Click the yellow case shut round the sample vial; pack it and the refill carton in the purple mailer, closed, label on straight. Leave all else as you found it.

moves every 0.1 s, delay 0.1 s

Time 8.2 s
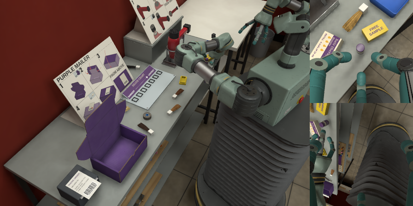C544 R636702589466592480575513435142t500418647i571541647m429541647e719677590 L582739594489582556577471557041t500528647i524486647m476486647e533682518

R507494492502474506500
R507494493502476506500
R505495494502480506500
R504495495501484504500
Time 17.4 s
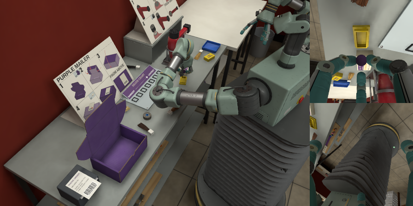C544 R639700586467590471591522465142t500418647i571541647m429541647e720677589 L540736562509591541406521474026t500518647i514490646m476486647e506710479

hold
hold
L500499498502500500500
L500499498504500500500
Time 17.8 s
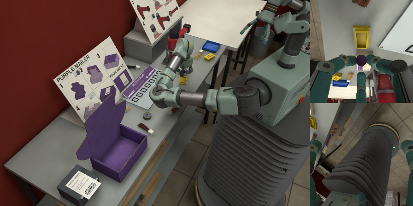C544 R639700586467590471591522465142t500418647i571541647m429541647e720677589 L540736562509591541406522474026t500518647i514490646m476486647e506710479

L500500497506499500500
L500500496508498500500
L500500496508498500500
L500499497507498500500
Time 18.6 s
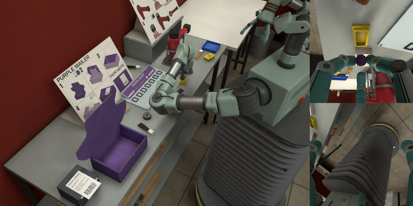C544 R639700586467590471591522465142t500418647i571541647m429541647e720677589 L540737561508585551407525474026t500518647i514490646m476486647e506715473

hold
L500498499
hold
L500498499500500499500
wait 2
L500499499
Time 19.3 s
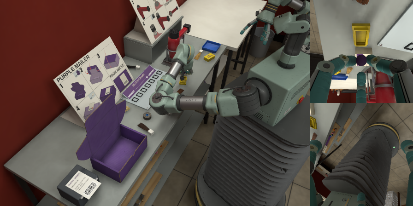C544 R639700586467590471591522465142t500418647i571541647m429541647e720677589 L540737561509585551407525474026t500518647i514490646m476486647e506715473

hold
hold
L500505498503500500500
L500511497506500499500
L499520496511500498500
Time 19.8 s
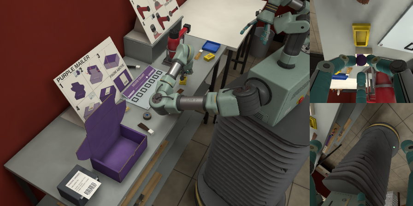C544 R639700586467590471591522465142t500418647i571541647m429541647e720677589 L540738561509584553407526475026t500518647i514490646m476486647e506717472

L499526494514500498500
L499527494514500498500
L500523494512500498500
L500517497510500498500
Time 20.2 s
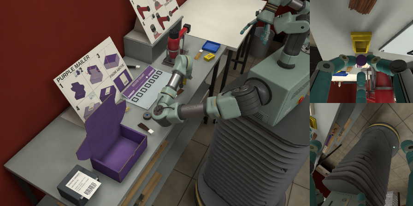C544 R639700585467590471591522465142t500418647i571541647m429541647e720677589 L539745560511576564407531479026t500518647i514490646m476486647e509729463

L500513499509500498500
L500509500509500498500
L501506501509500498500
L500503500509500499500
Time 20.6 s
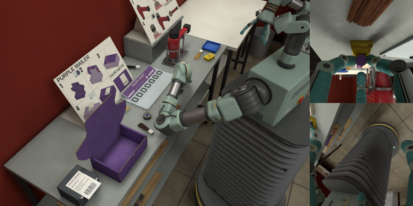C544 R639700586467590471591522465142t500418647i571541647m429541647e720677589 L539749561513570570408535482026t500518647i514490646m476486647e512735457

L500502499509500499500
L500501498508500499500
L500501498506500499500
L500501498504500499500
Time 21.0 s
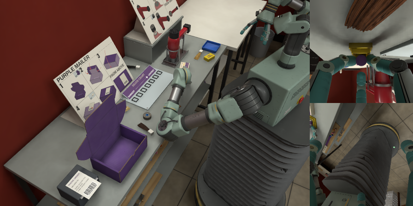C544 R639700585467590471591522465142t500418647i571541647m429541647e720677589 L539750561514563576409538485026t500518647i514490646m476486647e514740453

L500500499t500499499i502502500
Li503503501
Lt500499498i504505500
Li501506499
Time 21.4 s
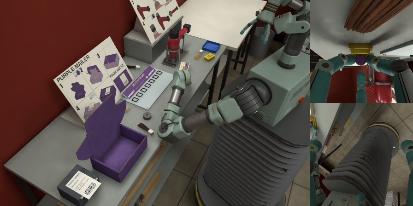C544 R639700586467590471591522465142t500418647i571541647m429541647e720677589 L539750561514562577409539486028t500518647i517490647m476486647e515740452

Lt500498498i500507498
Lt500497499i498508498
Lt500495500i497508498
Lt500496500i497506499
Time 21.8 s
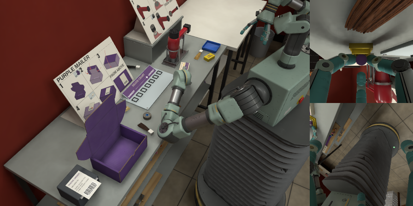C544 R639700586467590471591522465142t500418647i571541647m429541647e720677589 L539750561514562577409539486027t500518646i516491647m476486647e515740452

Lt500499500i499502500
Lt500502499i501499500m499500500
Lt500503499i502499499m498499500
Lt500503499i504498499m496498500
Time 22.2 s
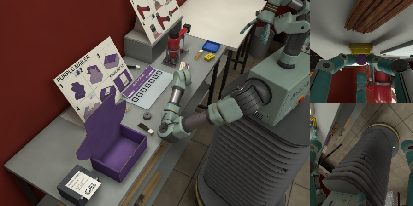C544 R639700586467590471591522465142t500418647i571541647m429541647e720677589 L539750561514562577409539486029t500520646i516490647m475486647e515740452

L501499499t500504500i505498500m496497500
Lt500513500i517492500m490494500
Lt500521501i526486500m485491500
Lt500518500i527486499m489494499
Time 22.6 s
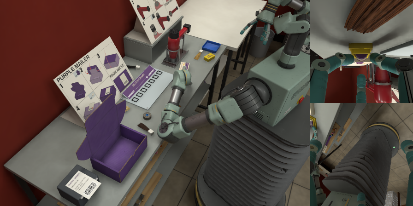C544 R639700586467590471591522465142t500418647i571541647m429541647e720677589 L540750561514562577409539486055t500533647i529483646m466480647e515741452

Li511494500m495497500
Li500500501m501501500
Li496502501
hold
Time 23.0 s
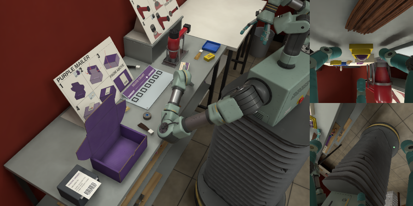C544 R639700586467590471591522465142t500418647i571541647m429541647e720677589 L540750561514562577409539486073t500543646i539478647m461478647e515741452

hold
L500498499
hold
L500497499
L500493498
L500488497
L499480494
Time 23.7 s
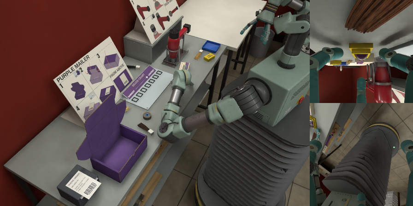C544 R639700586467590471591522465142t500418647i571541647m429541647e720677589 L540749561514562577409539486072t500543646i538478647m462478647e515740453

L499473492
L498471491
L498474491
L499482493
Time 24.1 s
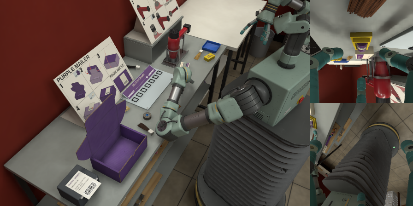C544 R639700586467590471591522465142t500418647i571541647m429541647e720677589 L539742559514562577409539486072t500543646i538478647m462478647e512736453

hold
hold
hold
hold
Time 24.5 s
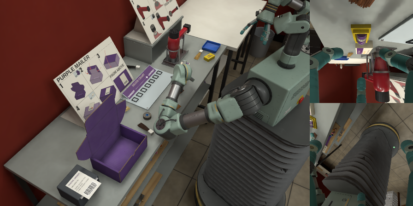C544 R639700586467590471591522465142t500418647i571541647m429541647e720677589 L539739558514562577409539486072t500543646i538478647m462478647e511735453

R496500501501502499500t500504500i497498500m503498500 L499492497500501500500
R490502504501505498500t500512500i490494500m510494500 L499485495500503501500
R480504509502511496500i490494500m510494500 L496475487500506504500
R472507513503516494500t500510499i491495499m509495499 L494469479500511506500
R465510517504520493500t500506500i491495500m509495500 L492466470500515509500
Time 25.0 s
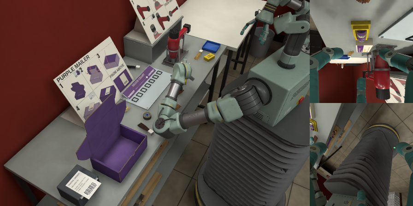C544 R635701588467591474589520460125t500429647i561535647m439535647e716677592 L539735556516562577408537489072t500543646i538478647m462478647e508731452

R461513519504522492500t500505500i490495500m510495500 L490465463500519511500
R458516520504523491500t500505500i490494500m510494500 L490465459499521512500
R458519521504523491500t500506500i490494500m510494500e455496519 L489466457499523512500
R457522521504523491500t500508500i490494500m510494500e453497518 L489468457499523512500
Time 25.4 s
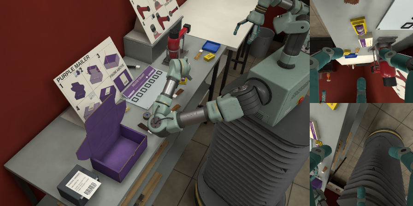C544 R624705594471594484579514441103t500437647i550529647m450529647e704676598 L536725546522565573404526506072t500543646i538478647m462478647e502720444

R458525522505523491500t500508500i490494500m510494500e453499516 L490470457499523513500
R458527522505524492500t500509500i496498500m504498500e452500514 L490472457499523513500
R458530522505524491500t500508500i496498500m504498500e449503513 L490474457499523513500
R458532522505524492500t500509500i497498500m503498500 L490475457499523512500
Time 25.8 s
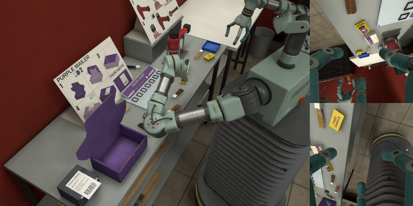C544 R611713602478597494564510424082t500447647i541523647m459523647e690675603 L532716533530569566405513529072t500543646i538478647m462478647e499709434

R458534522505523491500t500504500i499499500m501499500 L489476457500523513500
R458538522504523491500t500507499i487492497m513492497 L490477457500523513500
R458541522504523491500t500503500i499499500m501499500 L490479457499523513500
R459543522504523492500t500508499i491495498m509495498 L490480457499523513500
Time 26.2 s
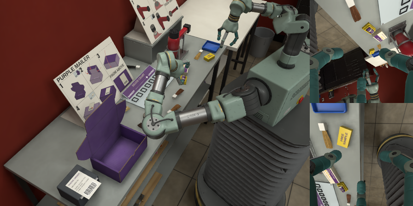C544 R599724609487599502545508411066t500455646i534519646m466519646e674678606 L529709520535574558414501551072t500543646i538478647m462478647e498700425

R462542520505522493500t500501500i505503501m495503501 L491481457499523513500
R469536517504518494500 L491482457499523513500
R477527512503513495500 L491482458499523513500
R486516507502508497500 L491484458499524513500
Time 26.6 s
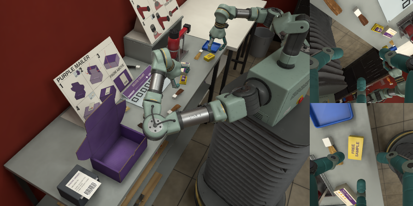C544 R588737616496600508525508403068t500457646i536521646m464521646e659682606 L525704507537579549429491570072t500543646i538478647m462478647e499693417

L491486458499524513500
L492489458499523512500
R501499500 L492491458499523512500
L492492459499522512500
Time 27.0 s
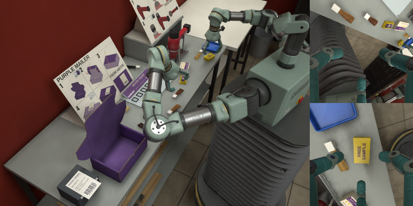C544 R585740617499600509520509402070t500457646i537521647m463521647e656683605 L522701494537584539449483585072t500543646i538478647m462478647e501687410

L492492461499521512500
L494494468499518510500
L496495476500513508500
L498496486500508505500
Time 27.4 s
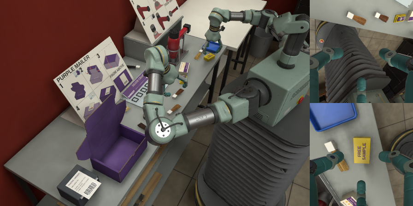C544 R585740617499600509520509402070t500457646i537521647m463521647e656683605 L519699483534589531471479593072t500543646i538478647m462478647e503683404

hold
L501498497
hold
hold
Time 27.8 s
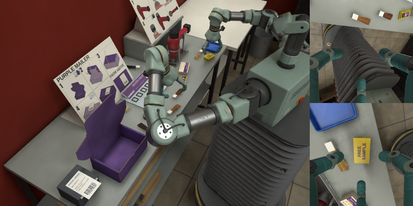C544 R585740617499600509520509402070t500457646i537521647m463521647e656683605 L518698480533590529476478595072t500543646i538478647m462478647e504683403

hold
hold
R502499501 L502499501
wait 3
R502499500
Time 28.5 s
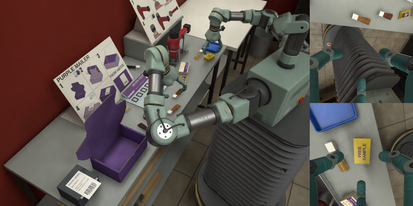C544 R585740617499600509520509402070t500457646i537521647m463521647e656683605 L518699480533590529476478594072t500543646i538478647m462478647e504683403

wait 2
R501504500
R501509500
R501518500
R501525501
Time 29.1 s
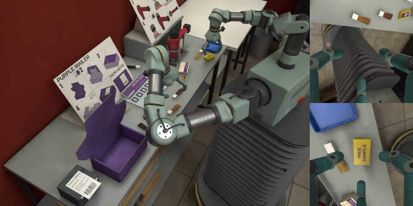C544 R585742617499600509520509402070t500457646i537521647m463521647e656685605 L518699480533590529476478594072t500543646i538478647m462478647e504683403

R501529501500500501500
R501529502
R501524502
R501517501
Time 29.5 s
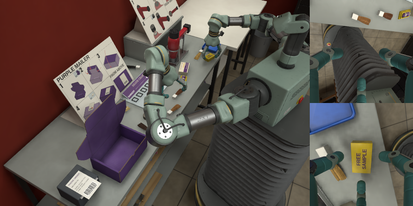C544 R585751618498600509520509402070t500457646i537521647m463521647e656690605 L518699480533590529476478594072t500543646i538478647m462478647e504683403

R501510500
hold
R501501500
hold
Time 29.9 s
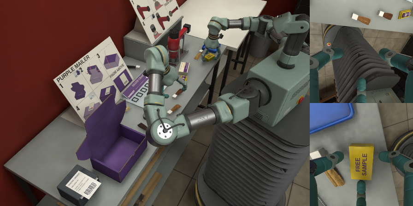C544 R585754618498600509520509402070t500457646i537521647m463521647e656692605 L518699480533590529476478594072t500543646i538478647m462478647e504683403

hold
Rt500504500i496498500m504498500
hold
Rt500504500i496498500m504498500
Rt500504500i496498500m504498500
Rt500504500i496498500m504498500
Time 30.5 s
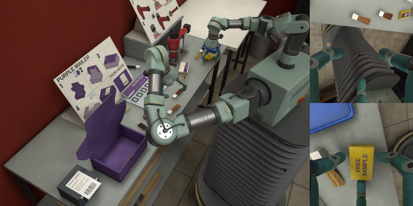C544 R585754618498600509520509402062t500461646i534519647m466519647e656692605 L518699480533590529476478594072t500543646i538478647m462478647e504683403

Rt500504500i496497500m504498500
Rt500504500i496497500m504497500
Rt500504500i496497500m504497500
Rt500504500i496498500m504497500
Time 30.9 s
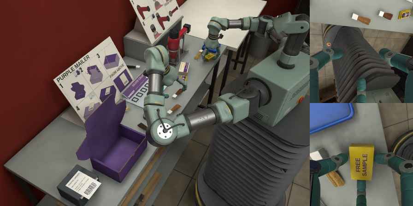C544 R585754618498600509520509402051t500466646i529516647m471517647e656692605 L518699480533590529476478594072t500543646i538478647m462478647e504683403

Rt500504500i495498500m504498500
Rt500504500i495498500m505498500
Rt500501500i499499500m502499500
Rt500508497i489493495m511494495
Rt500516494i479488490m521488490
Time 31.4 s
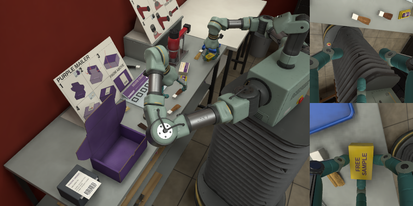C544 R585754618498600509520509402044t500469647i526515647m474515647e656692605 L518699480533590529476478594072t500543646i538478647m462478647e504683403

Rt500521491i473484485m527485485
Ri475484486m522488489
Rt500520492i479480487m512494494
Rt500521491i484477488m503499500
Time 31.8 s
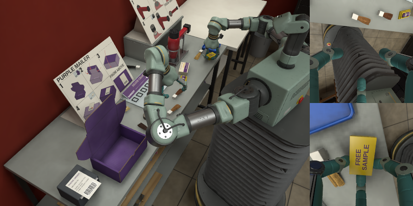C544 R585754618498600509520509402025t500472645i516518644m491504639e656692605 L518699480533590529476478594072t500543646i538478647m462478647e504683403

Ri487475488m498502503
Rt500520491i488473488
Rt500514495i496475493m493505504
R501498499t500509497i500481496m498501500
